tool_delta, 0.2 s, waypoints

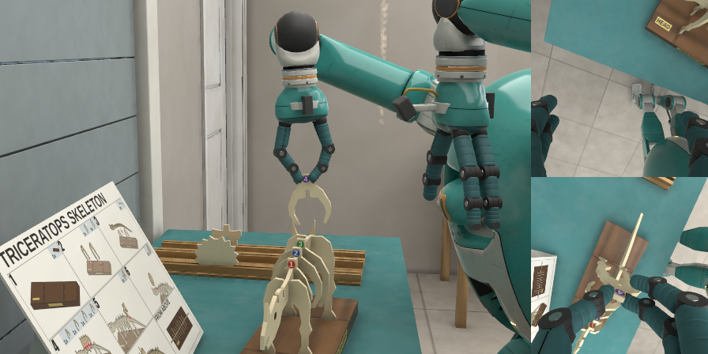R 68 212 1184, 7 100 -1, 97 -7 23, 11, tips 0 -14 147, 12 19 147, -12 9 146. L 231 186 840, 1 100 1, -18 -1 98, 126, tips 0 75 145, 12 -74 147, -12 -74 147. Base. Camera 485, 0 18 98, 100 0 0

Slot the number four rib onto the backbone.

R457486504501499501489t500511496i500501500m500485493 L500500500500500500500 B500500500
